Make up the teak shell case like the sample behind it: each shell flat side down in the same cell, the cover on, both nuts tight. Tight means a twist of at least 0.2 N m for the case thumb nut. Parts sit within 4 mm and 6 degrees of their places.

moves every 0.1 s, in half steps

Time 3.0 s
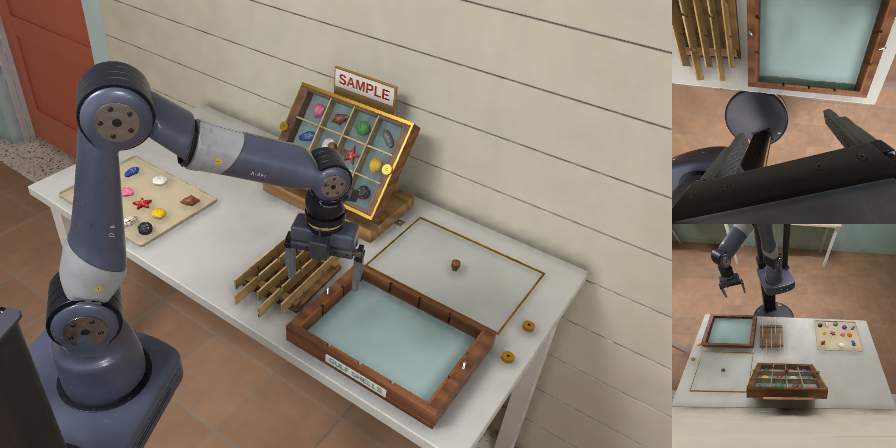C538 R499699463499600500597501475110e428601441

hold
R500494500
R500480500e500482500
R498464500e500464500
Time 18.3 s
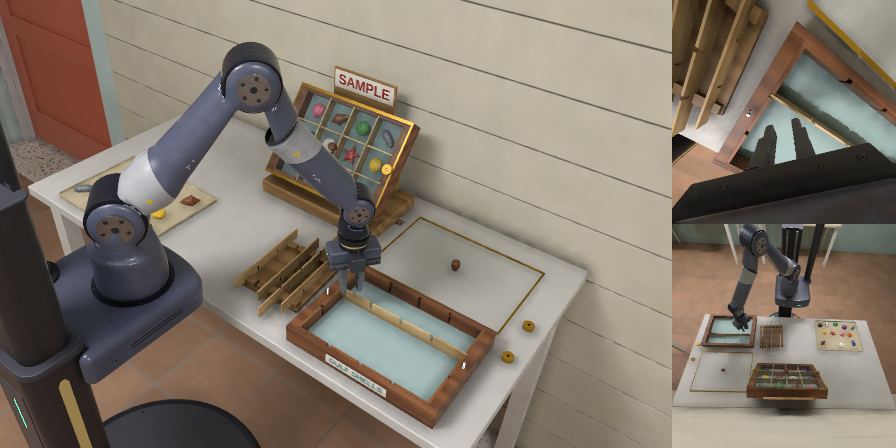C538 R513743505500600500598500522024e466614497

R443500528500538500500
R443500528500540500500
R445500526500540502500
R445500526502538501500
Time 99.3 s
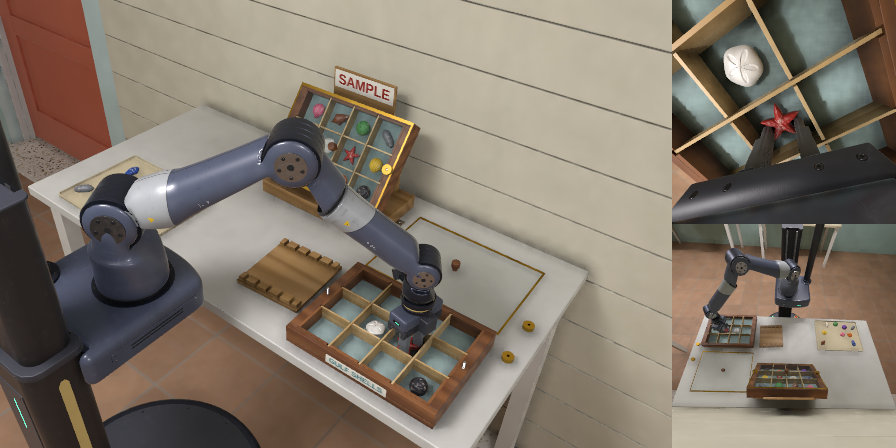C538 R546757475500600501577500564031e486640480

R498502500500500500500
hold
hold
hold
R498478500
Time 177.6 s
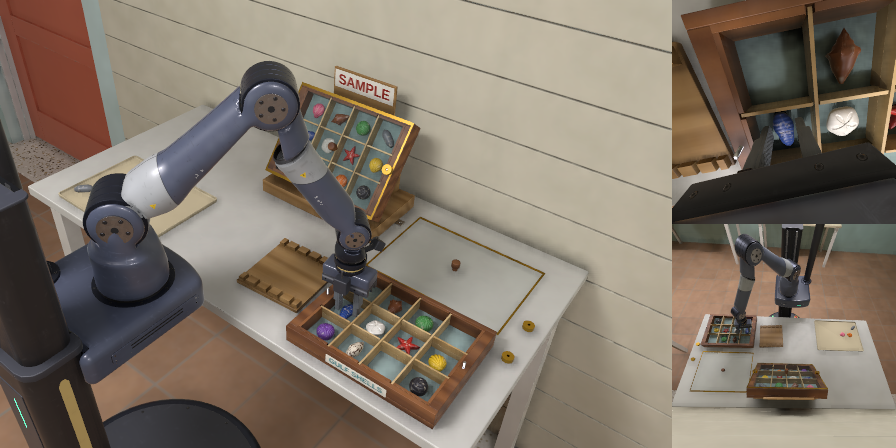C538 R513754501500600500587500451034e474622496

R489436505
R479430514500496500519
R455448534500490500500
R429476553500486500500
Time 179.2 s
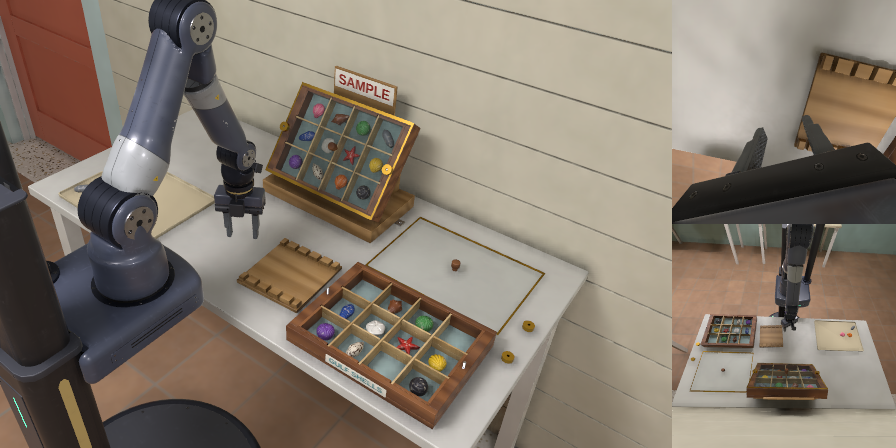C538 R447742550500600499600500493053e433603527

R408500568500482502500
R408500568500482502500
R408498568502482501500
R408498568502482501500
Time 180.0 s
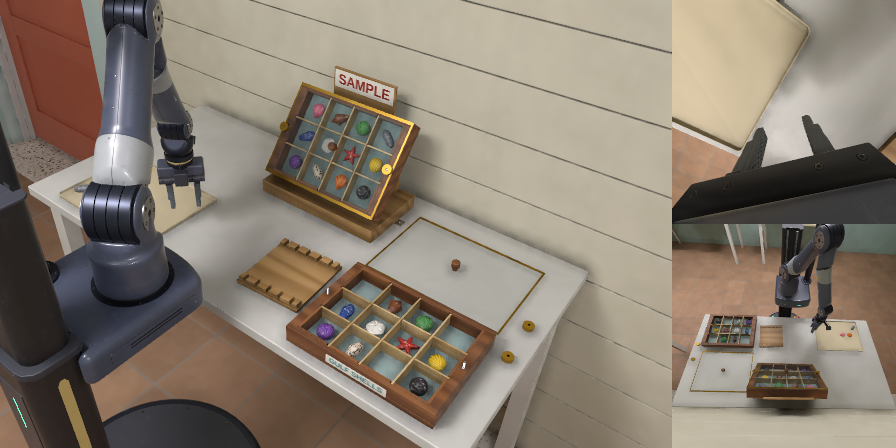C538 R407742579500600499598500521053e407607542

R410500568500482502500
R408500568500482502500
R410498568502482501500
R410498568502482501500
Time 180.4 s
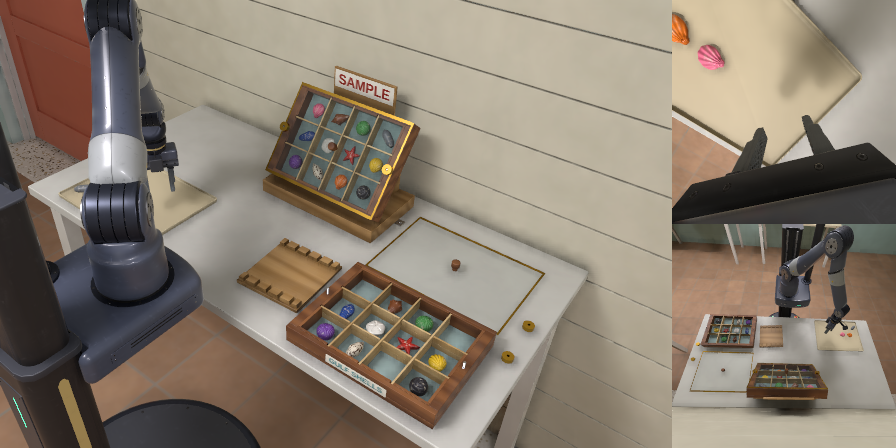C538 R387742594500600500594500534053e395612548

R409498566500482502500
R409498566500482502500
R409498566500482500500
R409498566500482500500
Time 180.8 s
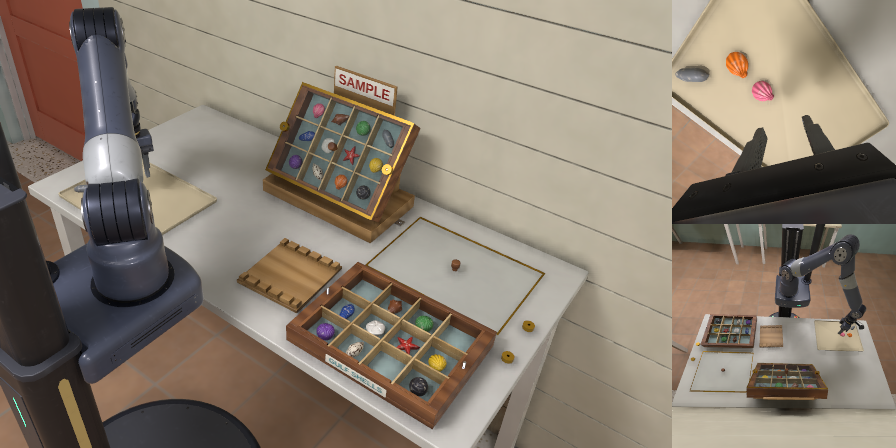C538 R368742609500600499589500546053e385620553

R411500565502482501500
R413500565502482501500
R425506554500484502500
R439512544500488502500
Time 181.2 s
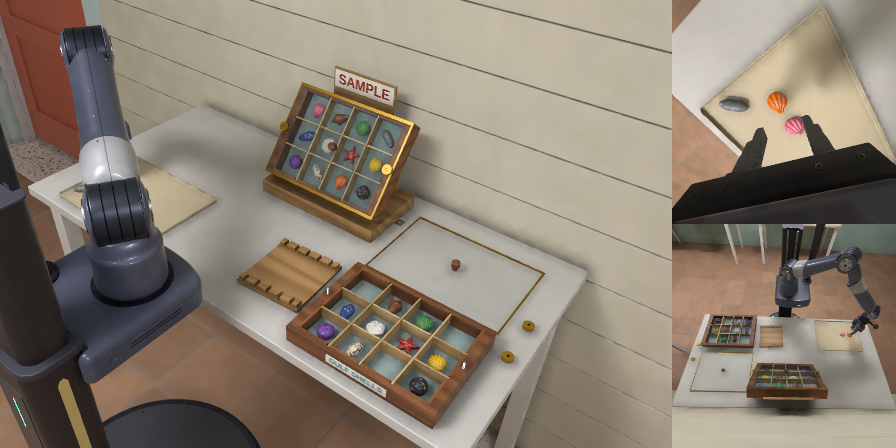C538 R350743622500600499582501557053e375632559

R465518525502492500500
R486520510
R498512500
R501504498500500502500
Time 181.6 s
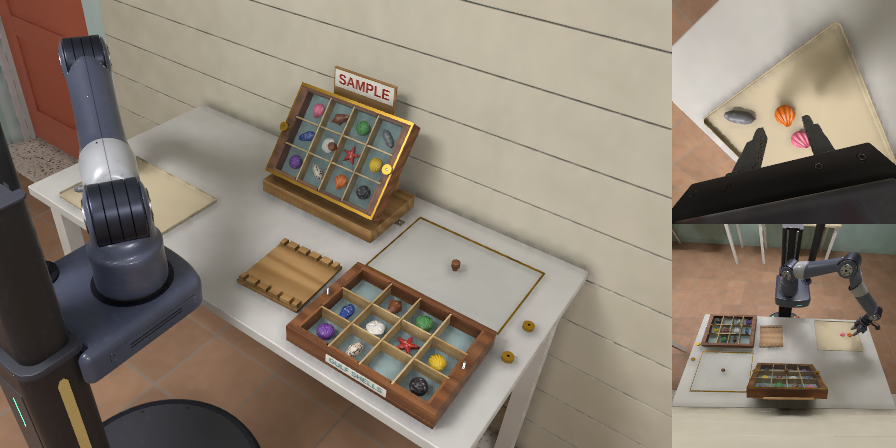C538 R347747625500600500581500559053e372638561

R501498498
hold
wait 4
R503498497
hold
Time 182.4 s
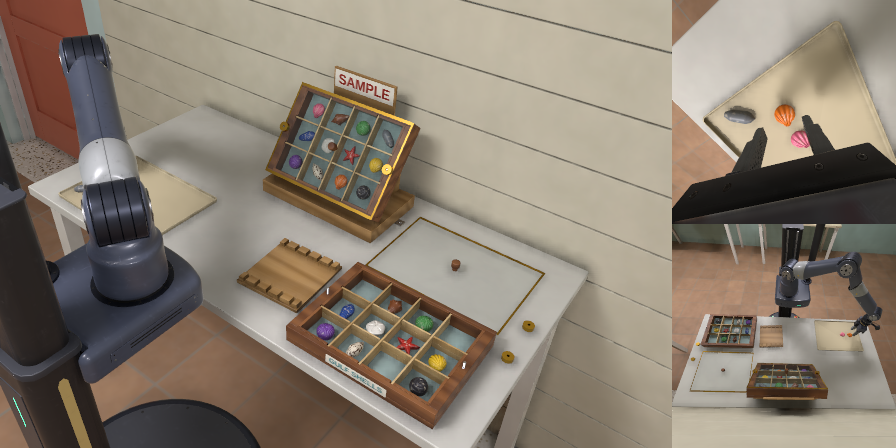C538 R347747625500600500581500559053e372637561

hold
hold
R501512498
R503528497
R504546499500498500500
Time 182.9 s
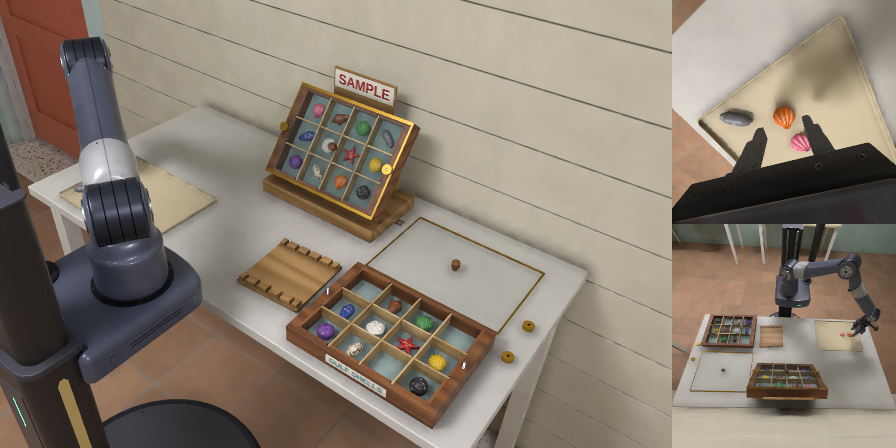C538 R347751624500600500581500559053e372639562

R504554499500496500500
R501546498
R501526496
R501510498
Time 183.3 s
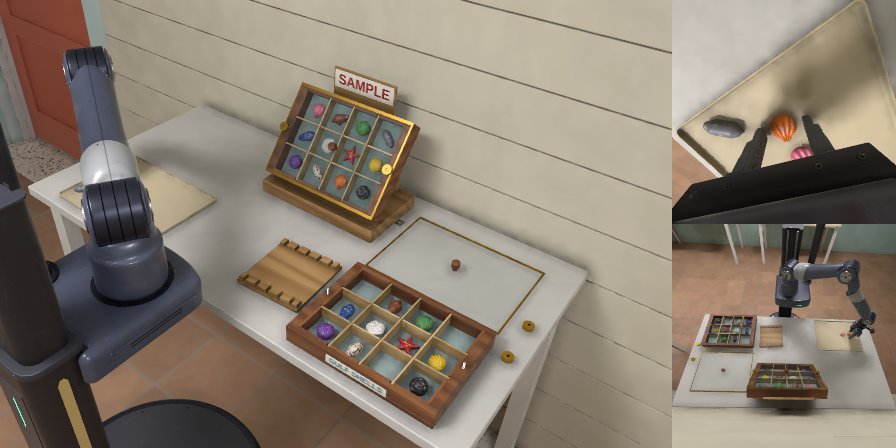C538 R348760624500600500580500560053e371645565

hold
hold
R501498498500498500479
hold
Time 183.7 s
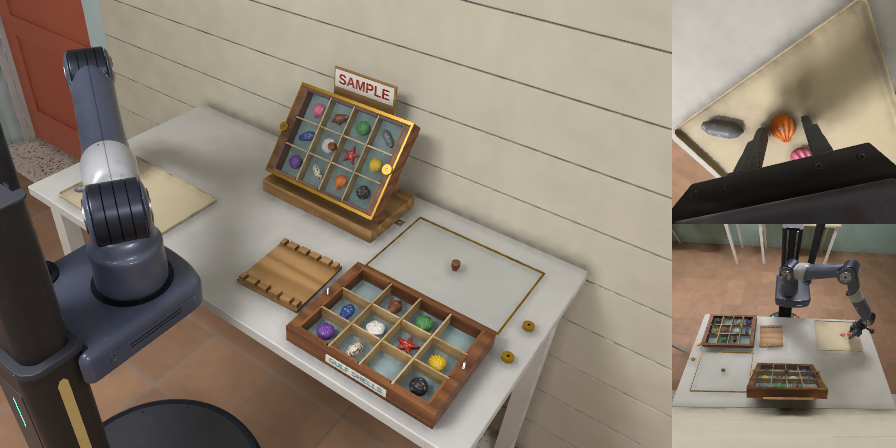C538 R348760624500600499579500561046e371645565

hold
hold
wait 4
R500478498
R501454498
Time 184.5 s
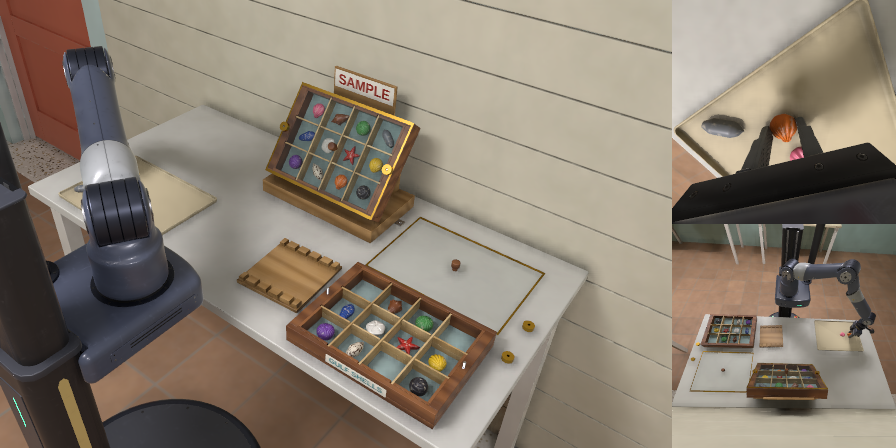C538 R348758624500600499579500561036e372644564

R508428492
R520418481500502500500
R542436461500504500500
R566464443500506500500
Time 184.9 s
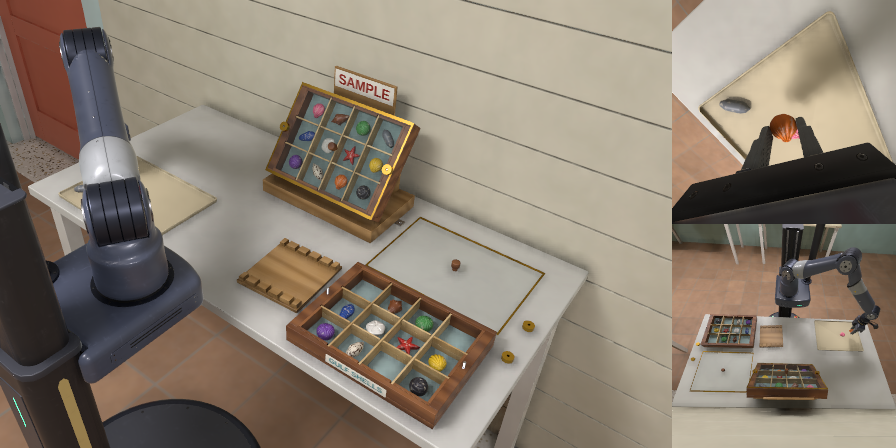C538 R352744620500600500580500560036e375631559

R580486431500506500500
R585494426500506500500
R586498423500506498500
R588498423500506498500
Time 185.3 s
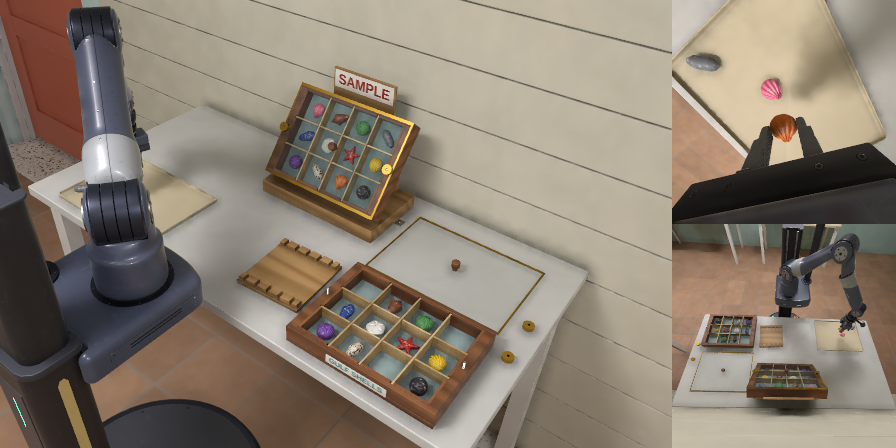C538 R370742605500600500583500556036e385618552

R586500423498506500500
R585500426498506500500
R587498425500506498500
R588498423500506498500
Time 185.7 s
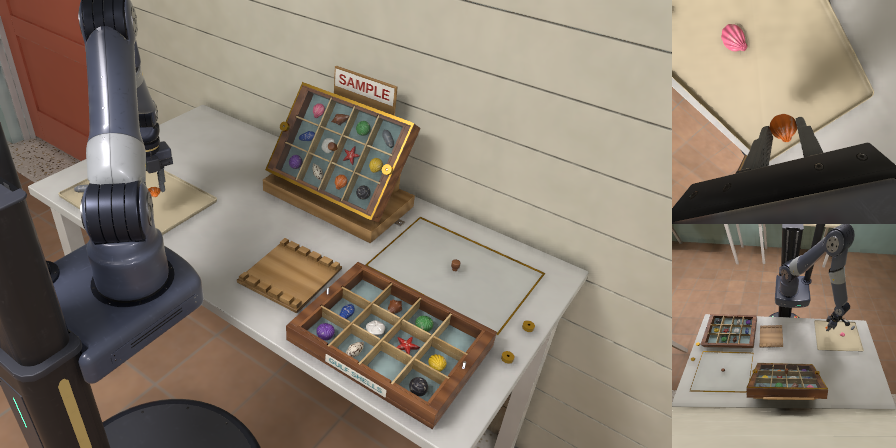C538 R388742589499600500585500552036e395610546

R586500423500506500500
R585500426500506500500
R586498423500506498500
R587498425500506498500
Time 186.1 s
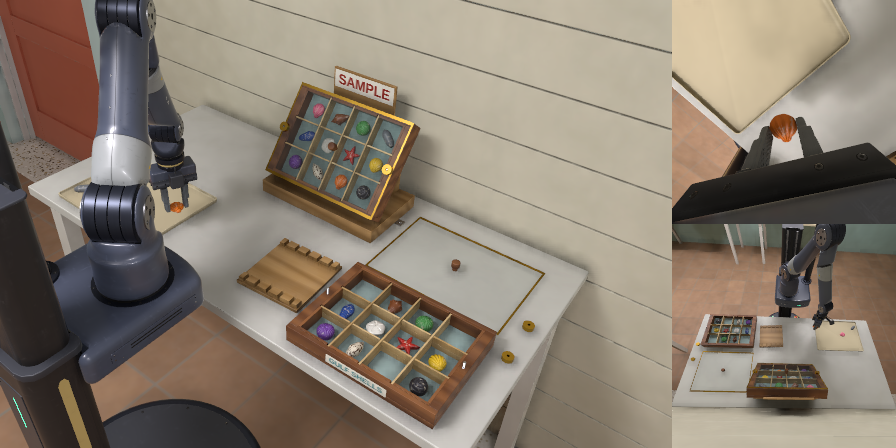C538 R407742572499600500588501548036e406605540

R589500425500506498500
R588500423500506498500
R586498423500506498500
R587500425500506498500
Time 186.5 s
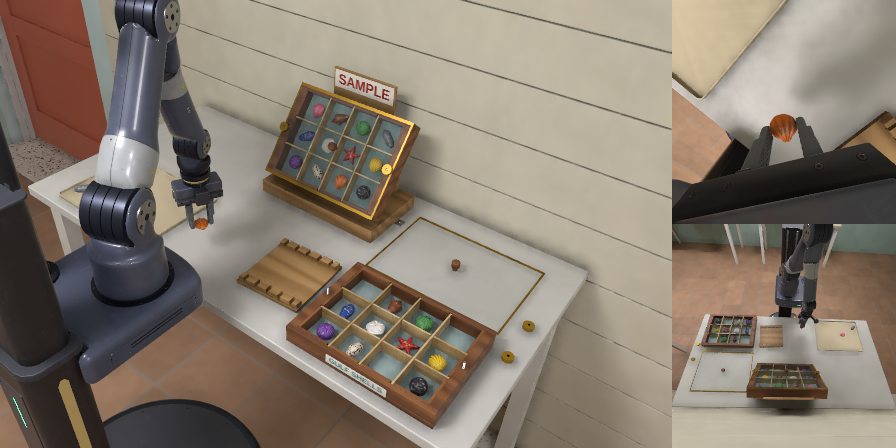C538 R425742556499600500590500544036e418602533

R589500425500506498500
R589500425498506499500
R588500423498506499500
R590500422500506498500
